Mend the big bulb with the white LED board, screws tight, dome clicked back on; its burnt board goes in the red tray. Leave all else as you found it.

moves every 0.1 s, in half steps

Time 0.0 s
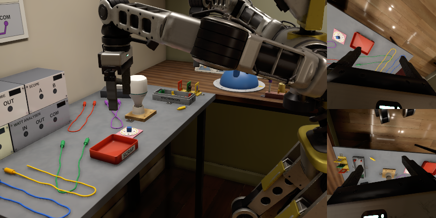C521 R529566540500600500483500401110e573521596 L471567444500600500484500401110e522522394

hold
B505500495
B517500482
B533499466
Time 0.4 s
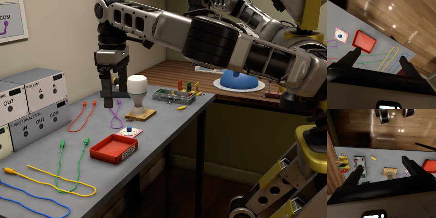C521 R528565543500600500480500402110e573521598 L465566449499600500480500402110e518522397

L495504504 B547498453
R497502503 B553497447
B552498448
R503500501 L501498502 B544498455
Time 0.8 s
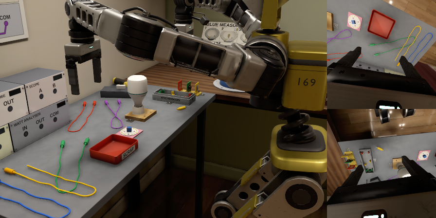C521 R518566559500600500467500406110e571522607 L443567474500600500467500406110e486522416

L502498499 B531499468
B515499484
R503498497 L504498494
hold
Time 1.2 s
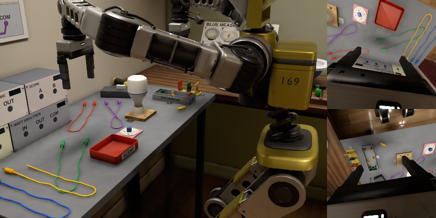C521 R515566566500600500461500408110e571522611 L435567485500600500461500408110e474522426

hold
hold
hold
hold
B503500502
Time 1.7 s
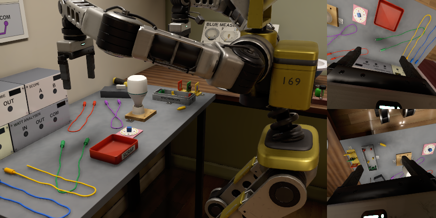C521 R515566566500600500461500408110e571522610 L436567485500600500461500408110e475522425

B513500508
B526500516
B532501520
B525501516
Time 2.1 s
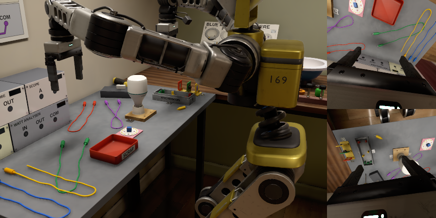C521 R501566567500600500466500406110e557522613 L426567483500600500466500406110e469522425

hold
hold
hold
hold
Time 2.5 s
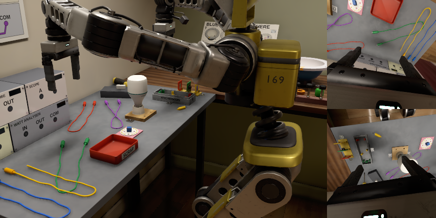C521 R500566566500600500466500406110e553522614 L425567482500600500466500406110e467522424

hold
hold
R500500500500540500500 L516500519500502500492
R500500500500578500500 L530502541500504500500
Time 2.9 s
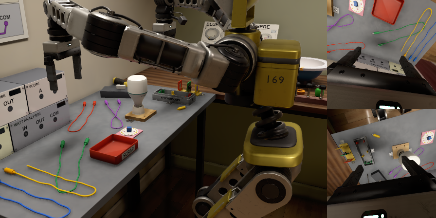C521 R500566566500600500448500415110e554521614 L427567485500600500465500406102e467522425

R500500500500594500500e505486496 L545502563500506500500
R500500500500594500500 L551502573500508500500
R500500500500594500500 L556502578500508500500
R500500500500594500500e507486497 L557502580500508500500
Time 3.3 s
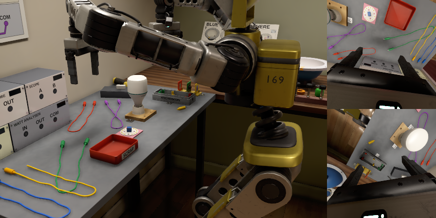C521 R500566566500600500405500468110e555519613 L438567501500600500460500408102e466521433

R500500500500596500500 L557502580500508500500
R499500503500592500460 L556502578500508500500
R489508518499568503460 L556502578502508499500e504488562
R477514535498546505460 L557502580502508499500
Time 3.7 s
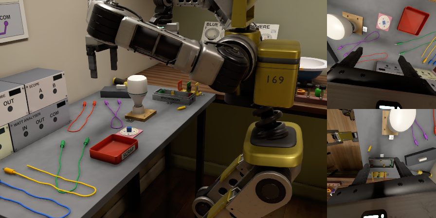C521 R499567569499600500403499526057e556517613 L451568517500600500455500411102e466519446

R471518547498538505478 L557502580500508500500
R468518550498536505500e509508505 L557504580500508500500
R468518550498536505500 L556504578500508500500
R470516549498536505500 L556506578502508499500
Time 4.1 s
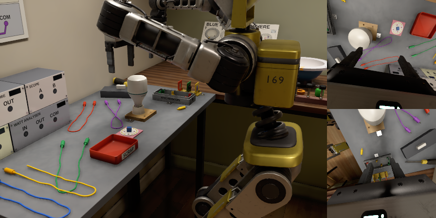C521 R492570580495600499414496551048e558520614 L463569535500600500449499414102e469518461

R470518549500538504500 L553516577502508499500
R468520550500538504500 L551524571500508500500
R468518550498536505500 L536532549500508500500
R468518550498536505500 L520534528500508500500
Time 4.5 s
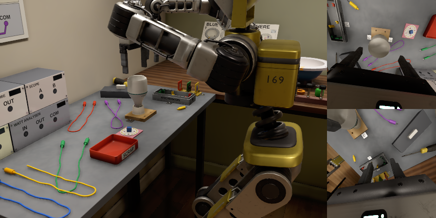C521 R485575591492600499432495573048e558522615 L473574548500600499444500417102e474521475

R467518548498538505500 L508524512
R468518550498538505500
R468518550498538505500
R468518550500536504500
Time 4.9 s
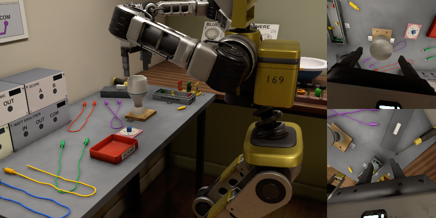C521 R478579602488599500456494590048e556525616 L473576549500600500443500418102e474523477

R468518550500536504500e488500497
R470518549498538505500e485500496
R470518549499538507500
R468518550500536504500
